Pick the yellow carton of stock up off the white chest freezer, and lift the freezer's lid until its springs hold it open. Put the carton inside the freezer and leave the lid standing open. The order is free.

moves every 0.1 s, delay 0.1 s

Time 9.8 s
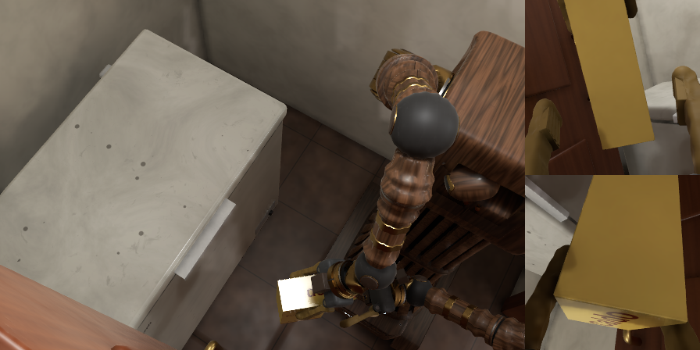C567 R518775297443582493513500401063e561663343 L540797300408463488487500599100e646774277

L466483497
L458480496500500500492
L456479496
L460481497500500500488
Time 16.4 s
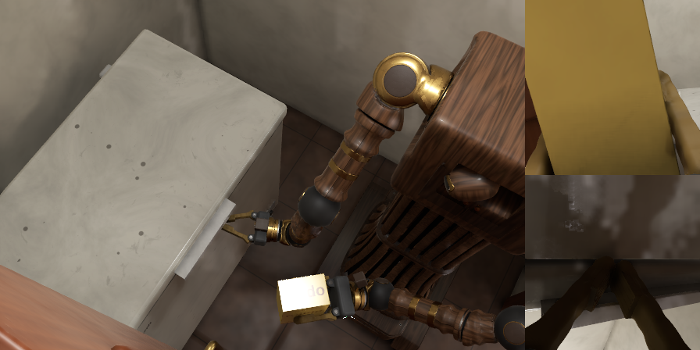C567 R470849360401495514486500401000e534776350 L516788297408463488487500599063e629768283

R501498501
hold
hold
R502492502
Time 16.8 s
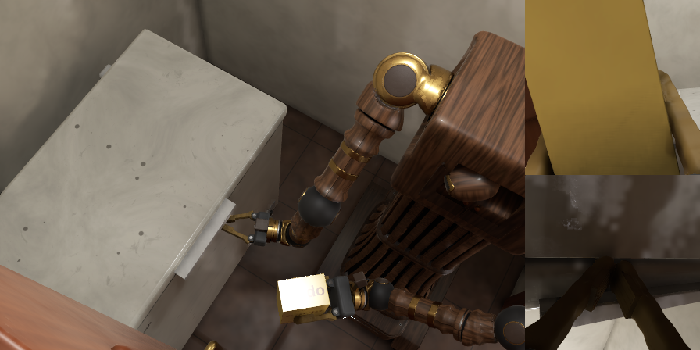C567 R470849359401495514486500401000e534776350 L516788297408463488487500599063e629768283

R502486502
R501482501
R501480502
R500474502499500500500
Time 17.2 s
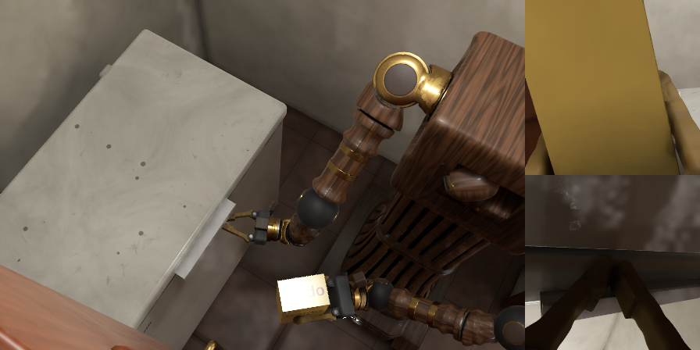C567 R470846360401496514486500401000e532772348 L516788297408463488487500599063e629768283

R501466501498500499500
R499455502497500499500
R497443503497500498500
R495435505497501497500
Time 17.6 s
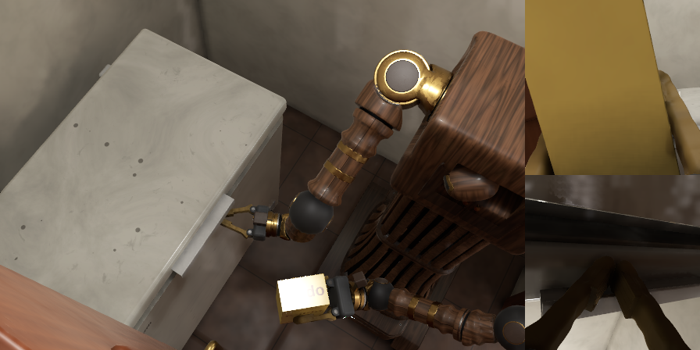C567 R469833360401499514486498401000e527759341 L516788297408463488487500599063e629768283

R493433507497501497500
R490430508497501497500
R488432509497500497500
R485431511497500497500e490431496
